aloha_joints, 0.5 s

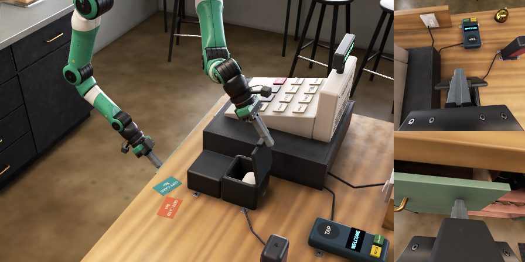R joints -39 -28 80 2 -7 -2, 174 -55 87, 54 45 -71, 64 -77 0, 0. L joints -18 48 70 151 97 49, 555 145 419, 44 37 -82, 64 -77 0, 0. Torso joints 426. Base. Camera 1508 -505 1270, -74 33 -58, 41 91 -1
[-0.311, 0.846, 1.223, 2.632, 1.696, 0.847, 0.00, -0.689, -0.489, 1.405, 0.030, -0.130, -0.036, 0.00, 0.426, 0.000, 0.000, 0.000]

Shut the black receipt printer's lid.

[-0.498, 0.644, 1.447, 2.563, 1.801, 0.977, 0.00, -0.701, -0.318, 1.292, -0.026, -0.156, 0.028, 0.00, 0.426, 0.000, 0.000, 0.000]
